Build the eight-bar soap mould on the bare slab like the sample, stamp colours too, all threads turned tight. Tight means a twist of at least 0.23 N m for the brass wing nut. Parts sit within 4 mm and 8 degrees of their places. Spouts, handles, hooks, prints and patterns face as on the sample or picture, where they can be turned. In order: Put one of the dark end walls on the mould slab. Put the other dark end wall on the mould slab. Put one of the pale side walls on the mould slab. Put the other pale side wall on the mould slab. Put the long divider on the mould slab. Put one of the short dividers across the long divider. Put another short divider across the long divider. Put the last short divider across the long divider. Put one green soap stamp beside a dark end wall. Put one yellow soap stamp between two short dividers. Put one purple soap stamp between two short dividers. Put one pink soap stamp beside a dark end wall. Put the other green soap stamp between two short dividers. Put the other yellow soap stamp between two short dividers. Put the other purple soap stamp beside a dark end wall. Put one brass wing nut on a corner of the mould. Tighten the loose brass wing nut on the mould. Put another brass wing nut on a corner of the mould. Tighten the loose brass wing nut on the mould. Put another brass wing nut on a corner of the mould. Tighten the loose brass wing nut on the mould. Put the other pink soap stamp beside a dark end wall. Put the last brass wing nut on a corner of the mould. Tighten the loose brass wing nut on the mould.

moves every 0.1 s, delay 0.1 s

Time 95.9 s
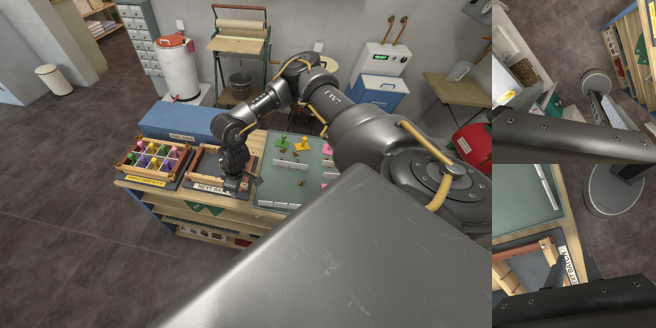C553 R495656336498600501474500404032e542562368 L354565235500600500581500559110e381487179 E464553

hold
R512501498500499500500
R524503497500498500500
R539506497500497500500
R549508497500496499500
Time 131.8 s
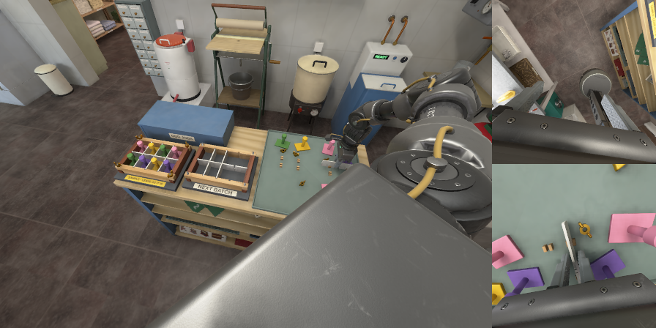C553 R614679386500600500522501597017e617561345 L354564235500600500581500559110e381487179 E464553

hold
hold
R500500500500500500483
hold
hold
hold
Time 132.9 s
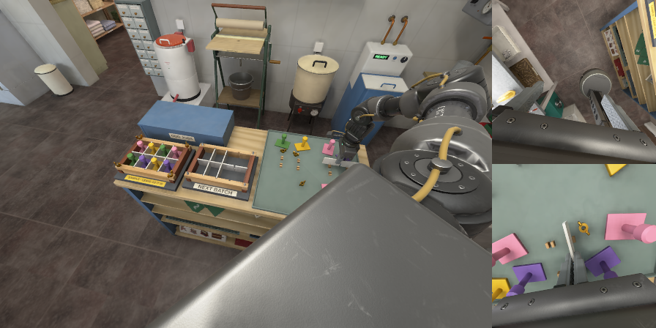C553 R613672386500600500523500597003e621558342 L354564235500600500581500559110e381487179 E464553

R455467498500516500500
R441484498499522500500
R435495500499524500500
R434499499499524500500
R435500499500524500500
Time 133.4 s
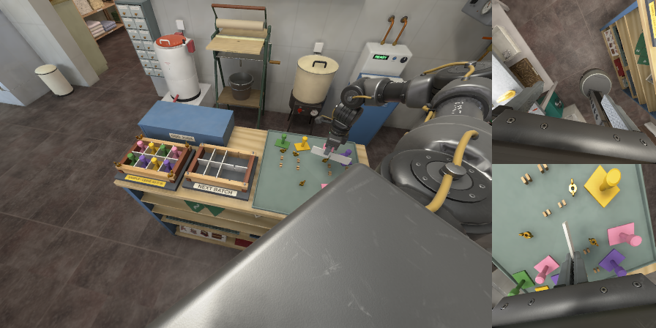C553 R591657385500600500550500587003e620555343 L354564236500600500581500559110e381487179 E464553

R436500497500524500500e465502528
R436500497500524500500
R436499498500524500500
R436500498500524500500
R436500498500524500500
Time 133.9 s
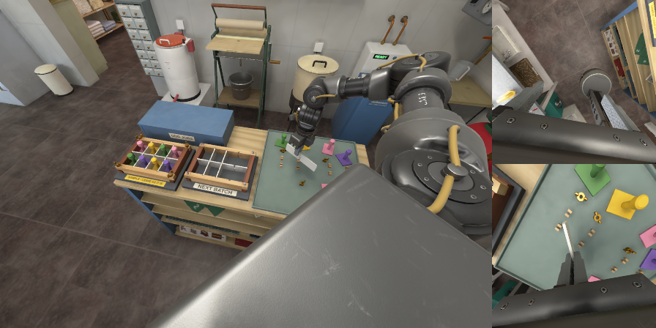C553 R559657385500600500580500560003e602556356 L354564236500600500581500559110e381487179 E464553

R436500498500525501500
R436500498500525501500
R436500498500524500500e444506516
R436499498500524500500e443504513
R436499498500524500500
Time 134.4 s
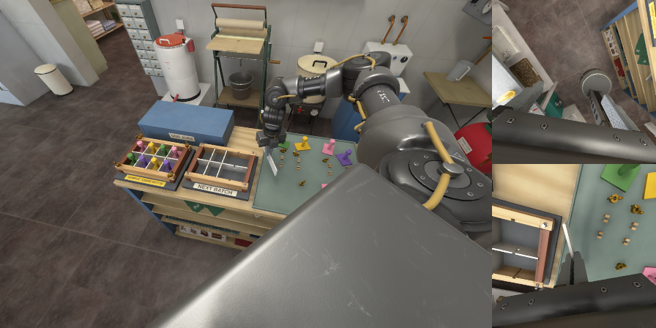C553 R523657384500600500598500517003e571561367 L354564235500600500581500559110e381487179 E464553

R438501498500524500500
R441503498500522500500
R452507499501518500500
R468510499501512500500
R486510499500506500500
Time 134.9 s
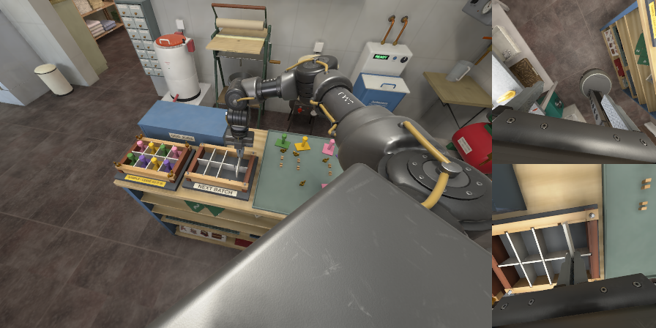C553 R495659383500600500598500481003e547565368 L354564235500600500581500559110e381487179 E464553

R496505500500502501500
hold
R501500500
hold
hold
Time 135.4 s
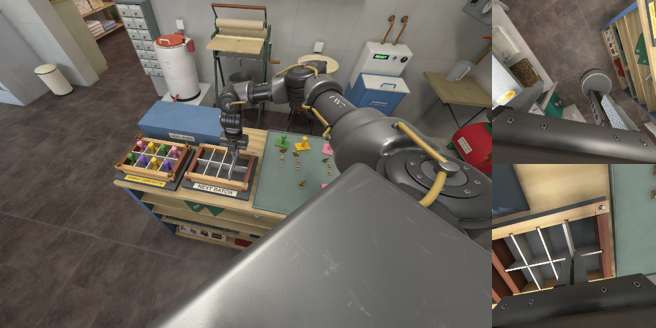C553 R493661383500600500597500478003e546566368 L354564235500600500581500559110e381487179 E464553

R500502500
R500504500
R501506500
R501507500
R500508500
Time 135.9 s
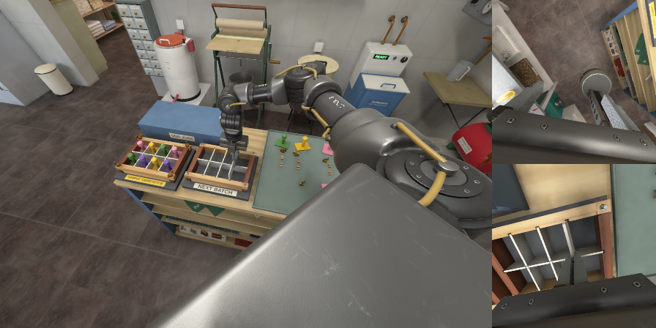C553 R493663383500600500597500478003e546568367 L354564235500600500581500559110e381487179 E464553

R500507500
R500504500
hold
R500500500
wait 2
R500505500
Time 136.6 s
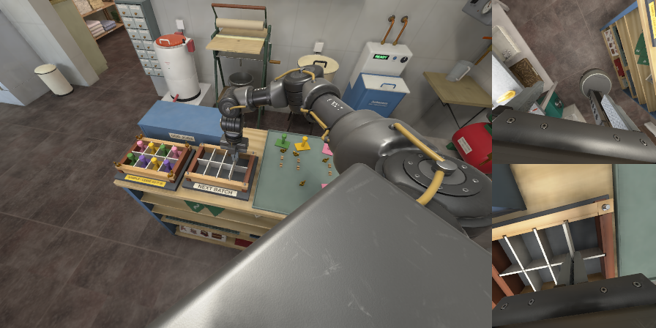C553 R493665383500600500597500478003e545569367 L354564235500600500581500559110e381487179 E464553

R500510500
R500513500
R500513500
R500513500
R500512500
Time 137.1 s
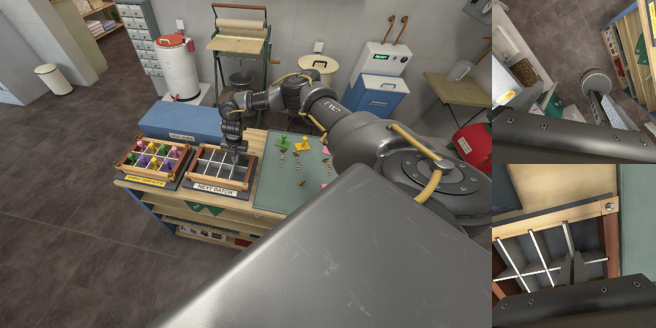C553 R493671383500600500597500478003e544573366 L354564235500600500581500559110e381487179 E464553

R500510500
R500507500
hold
hold
R500501499500500500514
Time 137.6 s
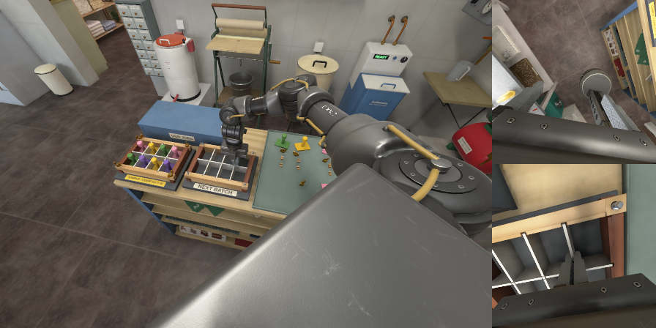C553 R493674383500600500597500478003e543575366 L354564236500600500581500559110e381487179 E464553

hold
hold
hold
hold
hold
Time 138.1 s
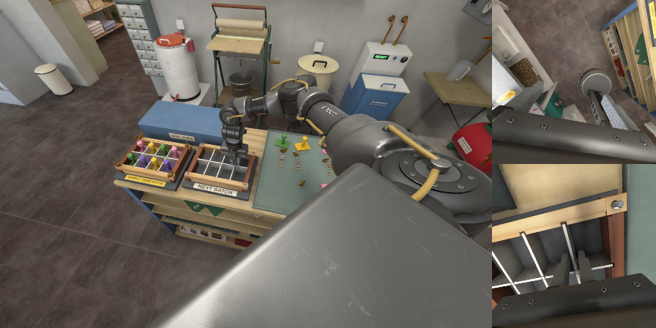C553 R493675383500600500597500478017e543575365 L354564235500600500581500559110e381487179 E464553

hold
hold
hold
R502488502500501500519
R506476506
R516469518500502500500
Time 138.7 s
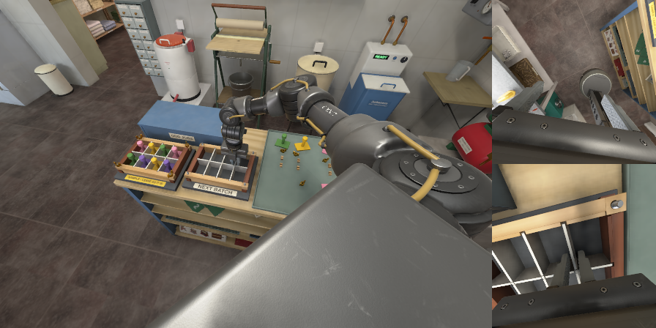C553 R493672383500600500597500477017e545572366 L354564235500600500581500559110e381487179 E464553

R529472529500502500500
R538482539500503500500e521483505
R542492542499504500500
R544498542499504500500
R545500539500504500500
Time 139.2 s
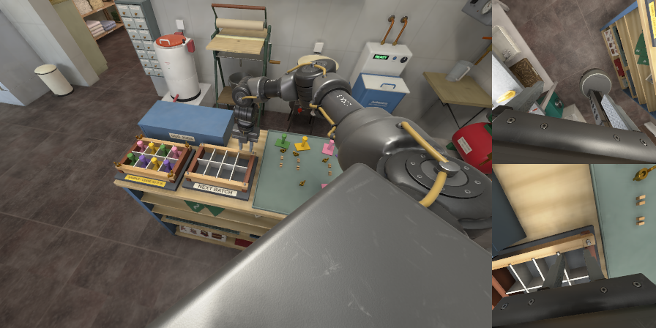C553 R507662398500600500596500473036e553566368 L354564236500600500581500559110e381487179 E464553

R548500536501504499500
R551499533501505499500
R553499529500504500500
R555500526500504500500
R555502523500504500500
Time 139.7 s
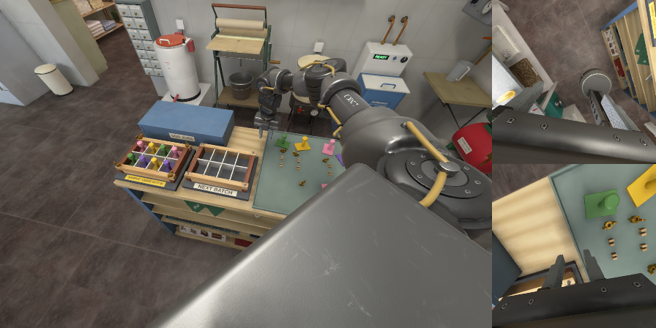C553 R535662417500600499594500465036e561566368 L354564236500600500581500559110e381487179 E464553

R550503520501504500500
R540504516
R525505511500502500500
R511504505
hold
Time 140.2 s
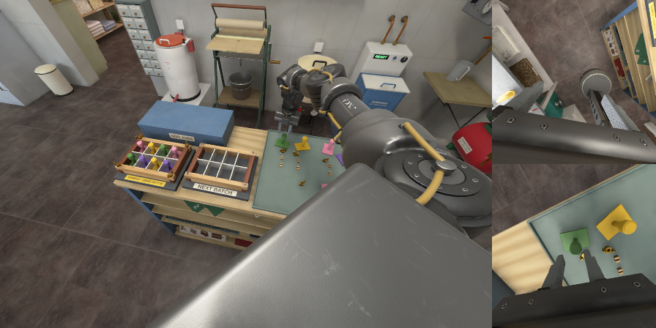C553 R554664425499600499592500460036e557571367 L354564235500600500581500559110e381487179 E464553

R500500500501500499500
R500500500
hold
hold
R500506500
